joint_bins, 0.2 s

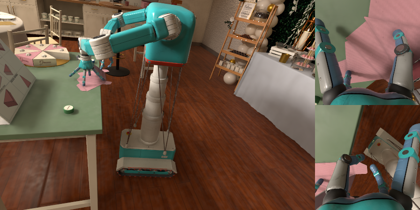R joints 66 32 -80 103 -111 82 96, 379 -90 825, 0 -1 -100, -98 20 0, 22, tips 0 -18 123, 95 0 110, 0 18 123, -95 0 110. L joints 65 34 -77 88 -109 78 -23, 459 132 811, 1 0 -100, 0 -100 0, 126, tips 0 73 123, 96 0 109, 0 -73 123, -96 0 109. Torso joints 471. Base. Camera 178 1215 1346, -14 -84 -52, -99 7 15

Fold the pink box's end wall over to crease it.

129 126 127 126 128 130 128 44 128 128 128 128 128 128 128 128 128 127 128 127 128 128 128 128 128 128 128 237 128 128 128 128 128 128 128 128 128 128 128 128 128 128 128 128
